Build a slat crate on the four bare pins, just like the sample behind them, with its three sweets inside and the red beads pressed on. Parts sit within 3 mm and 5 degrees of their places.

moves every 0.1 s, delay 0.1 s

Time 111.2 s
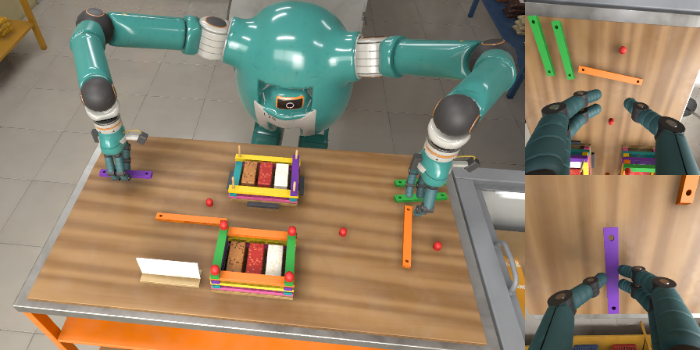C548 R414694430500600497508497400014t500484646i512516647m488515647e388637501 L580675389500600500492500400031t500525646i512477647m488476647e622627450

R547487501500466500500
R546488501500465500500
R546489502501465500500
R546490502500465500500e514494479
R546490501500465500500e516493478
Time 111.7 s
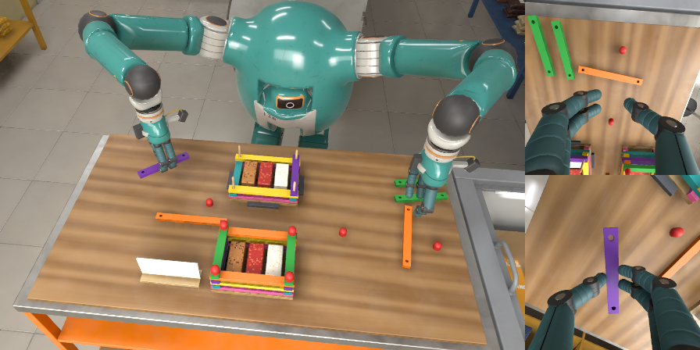C548 R440688431501600498567498426014t500484646i512516647m488515647e394635491 L580675389500600500492500400031t500525646i512477647m488476647e622628450

R546490501500465499500e518495476
R547490501501465499500e520494476
R547491501500466500500
R547491501500471500500
R546492502500478499500
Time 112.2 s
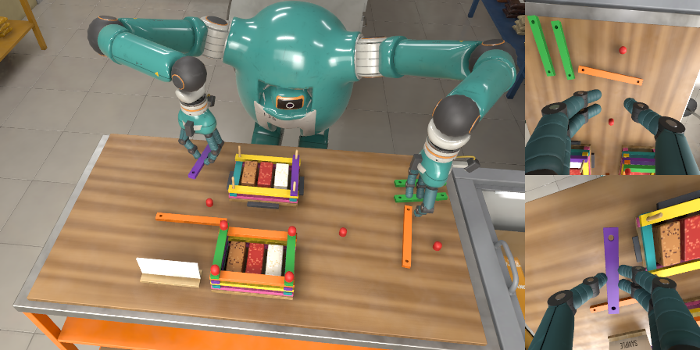C548 R465682432502600499598498479014t500484646i512516647m488515647e406632478 L580675389500600500492500400031t500525646i512477647m488476647e622628450

R535495501500488499500
R522497501500495500500
R510499500
R503500500
hold
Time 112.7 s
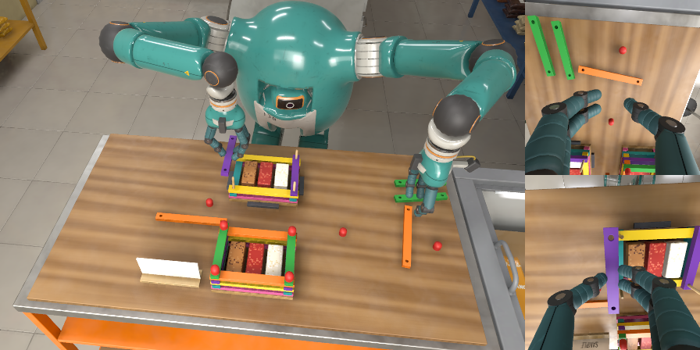C548 R476681432502600500600498491014t500484646i512516647m488515647e413631472 L580675389500600500492500400031t500525646i512477647m488476647e622628450

hold
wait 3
R502501500
R505502499
R509504499500499499500e505498497
R511505499
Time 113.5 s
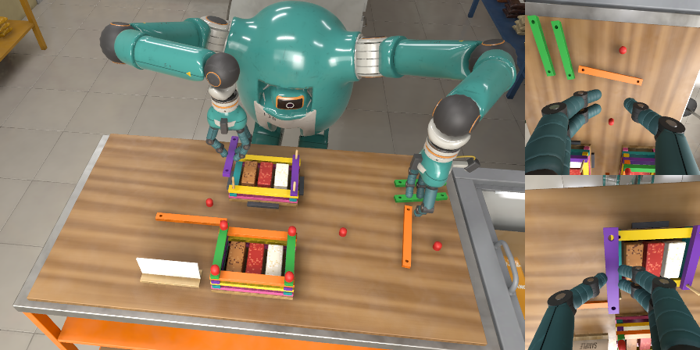C548 R478682432503600500600497491014t500484646i512516647m488515647e414631471 L580675389500600500492500400031t500525646i512477647m488476647e622628450

R508506499500499499500
R503507499
R500507500
R500505500
R500503500
